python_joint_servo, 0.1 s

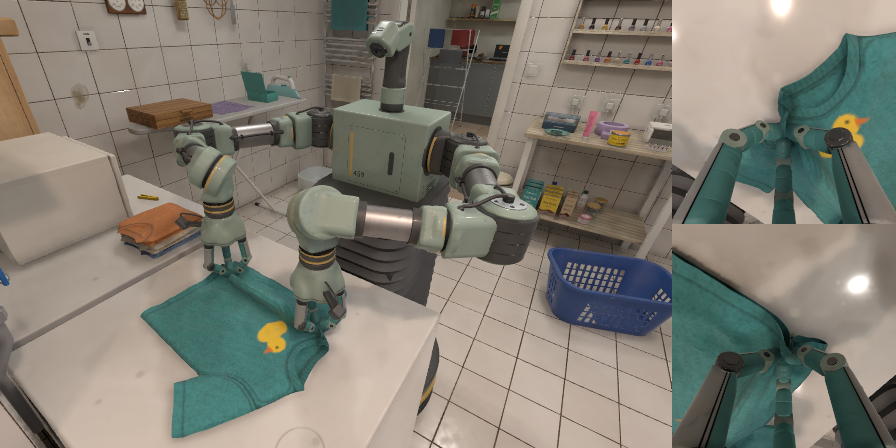R joints 91 30 -85 96 -128 117 32, 514 -134 876, 0 0 -100, -100 8 0, 2, tips 0 -10 143, 7 4 143, -8 4 143. L joints 93 28 -88 91 -126 114 22, 534 123 877, 0 0 -100, 100 -8 0, 3, tips 0 10 143, 8 -5 143, -7 -5 143. Torso joints 257. Base. Camera 905 396 1368, -73 -46 -51, -55 83 2
right.servo_j([1.591, 0.528, -1.492, 1.684, -2.228, 2.039, 0.551])
right.gripper.move(0.002)
right.move_thumb(0.000, -0.010, 0.143)
right.move_index(0.007, 0.004, 0.143)
right.move_middle(-0.008, 0.004, 0.143)
left.servo_j([1.617, 0.481, -1.531, 1.590, -2.192, 1.990, 0.378])
left.gripper.move(0.003)
left.move_thumb(0.000, 0.010, 0.143)
left.move_index(0.008, -0.005, 0.143)
left.move_middle(-0.007, -0.005, 0.143)
torso.move(0.257)
base.move(0.000, 0.000, 0.000)

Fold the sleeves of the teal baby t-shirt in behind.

right.servo_j([1.657, 0.525, -1.488, 1.677, -2.192, 2.086, 0.517])
right.gripper.move(0.018)
right.move_thumb(0.000, 0.010, 0.131)
right.move_index(-0.018, -0.010, 0.122)
right.move_middle(0.018, -0.011, 0.122)
left.servo_j([1.680, 0.479, -1.526, 1.587, -2.160, 2.038, 0.355])
left.gripper.move(0.016)
left.move_thumb(0.000, -0.009, 0.131)
left.move_index(-0.017, 0.010, 0.122)
left.move_middle(0.017, 0.009, 0.123)
